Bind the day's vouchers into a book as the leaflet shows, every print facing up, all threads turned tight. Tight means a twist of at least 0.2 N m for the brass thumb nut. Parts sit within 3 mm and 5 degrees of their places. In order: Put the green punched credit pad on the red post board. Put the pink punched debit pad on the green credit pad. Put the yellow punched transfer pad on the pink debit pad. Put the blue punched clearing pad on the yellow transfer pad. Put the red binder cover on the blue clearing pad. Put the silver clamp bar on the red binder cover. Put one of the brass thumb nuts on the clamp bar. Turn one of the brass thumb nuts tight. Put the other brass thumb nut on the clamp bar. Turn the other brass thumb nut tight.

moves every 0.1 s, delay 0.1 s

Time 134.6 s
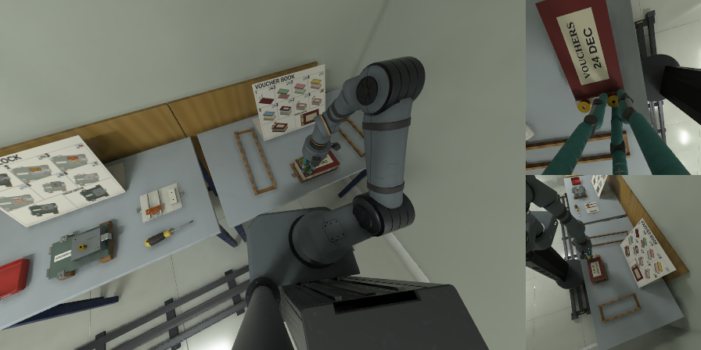C562 R552682355500600501572500431023e561557328

R499500500500555499500
R499500500500554499500e501503497
R499500500500554500500
R500500500501554500500
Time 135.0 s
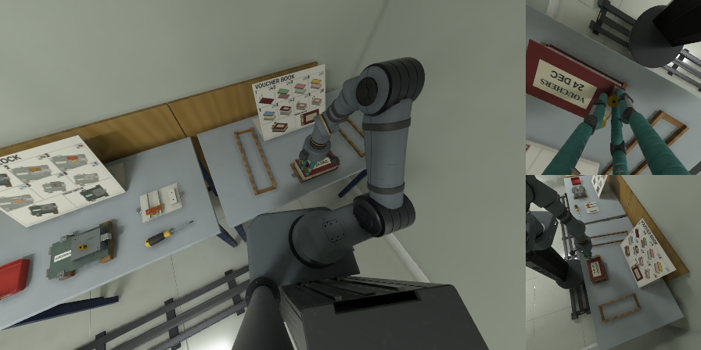C562 R552682355501600500497500400023e562557327

R499500500501554500500
R499500500500555500500
R499500500500555500500
R499500500501554500500
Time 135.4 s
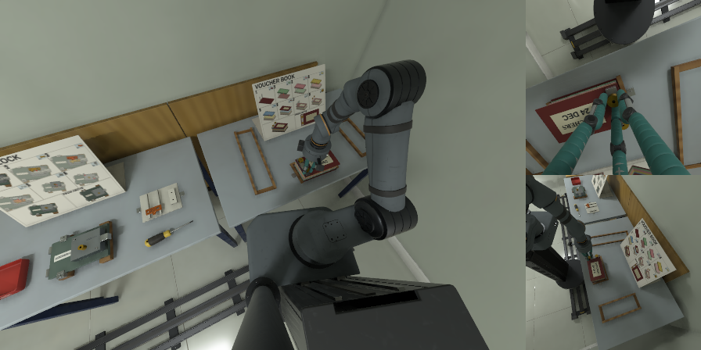C562 R552682355500600500423500436023e562557327

R499500501501554499500
R500500501500554499500
R500500501500554500500e502505494
R500500501501554500500
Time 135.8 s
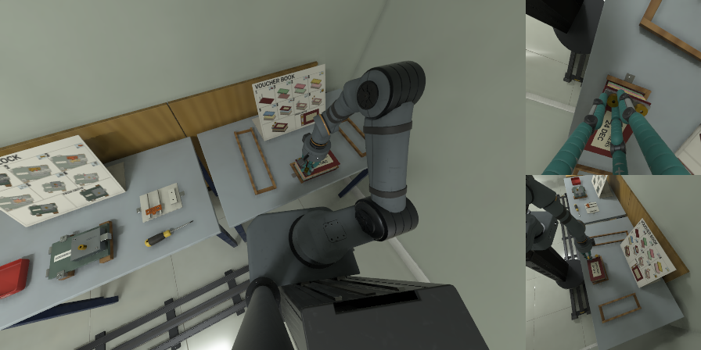C562 R552682355501600500401501514023e562558327

R500500501501554500500
R500500501501555499500
R500500501501555499500
R500500501501554499500
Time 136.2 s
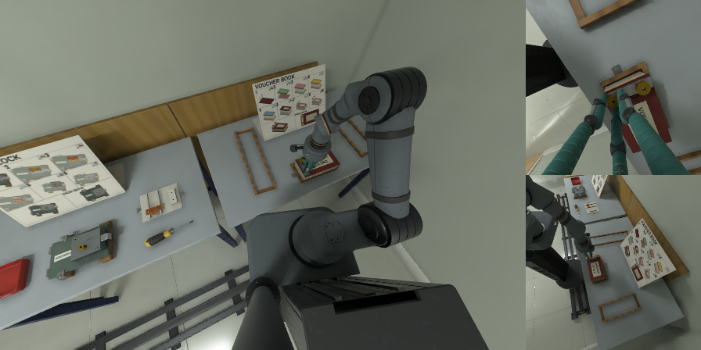C562 R552682355500600500444500583023e563559324

R500500501501554499500e500505494
R500500501501554499500
R501500501501554499500
R501500501501554499500
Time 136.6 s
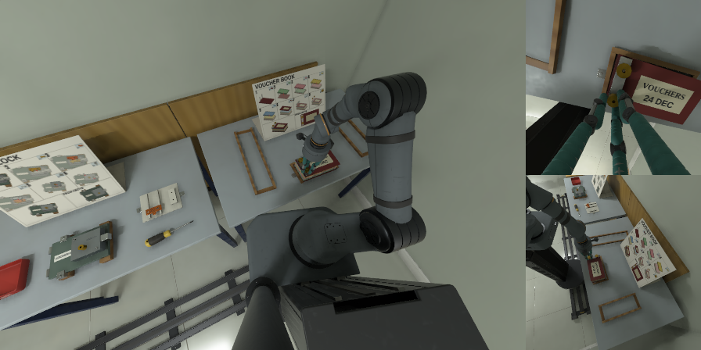C562 R552682355500600500524500597023e563560323

R501500501501554499500
R501500500500551499500
R501500500500531499500
R501500500500510500500
